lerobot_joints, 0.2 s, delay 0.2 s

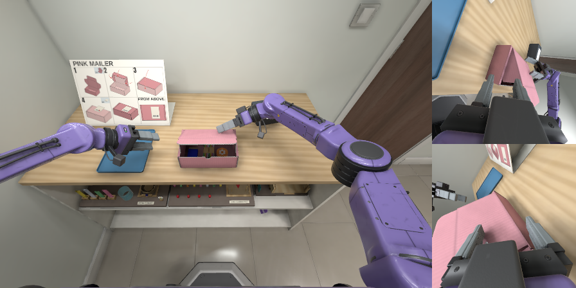R joints 83 22 81 47 -3 -74 -29, 649 -33 105, -3 87 -50, 77 -30 -56, 93. L joints 125 77 44 115 -46 -34 43, 532 228 148, 46 -65 -61, 15 -62 77, 44. Torso joints 707. Base. Head 0 50. Camera 127 0 619, 64 0 -77, 0 -100 0
{"right_j1.pos": 83.0, "right_j2.pos": 21.9, "right_j3.pos": 80.7, "right_j4.pos": 47.3, "right_j5.pos": -3.0, "right_j6.pos": -74.2, "right_j7.pos": -28.9, "right_grip.pos": 99, "left_j1.pos": 125.0, "left_j2.pos": 76.8, "left_j3.pos": 43.8, "left_j4.pos": 115.0, "left_j5.pos": -46.3, "left_j6.pos": -34.1, "left_j7.pos": 43.0, "left_grip.pos": 46, "t1.pos": 707.1, "forward.pos": 0.0, "left.pos": 0.0, "turn_left.pos": 0.0, "pan.pos": -0.1, "tilt.pos": 50.0}

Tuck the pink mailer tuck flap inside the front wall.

{"right_j1.pos": 83.0, "right_j2.pos": 21.9, "right_j3.pos": 80.7, "right_j4.pos": 47.3, "right_j5.pos": -3.0, "right_j6.pos": -74.2, "right_j7.pos": -29.0, "right_grip.pos": 99, "left_j1.pos": 112.3, "left_j2.pos": 74.5, "left_j3.pos": 53.2, "left_j4.pos": 106.9, "left_j5.pos": -9.7, "left_j6.pos": -45.5, "left_j7.pos": 24.6, "left_grip.pos": 46, "t1.pos": 707.1, "forward.pos": 0.0, "left.pos": 0.0, "turn_left.pos": 0.0, "pan.pos": 0.0, "tilt.pos": 50.0}
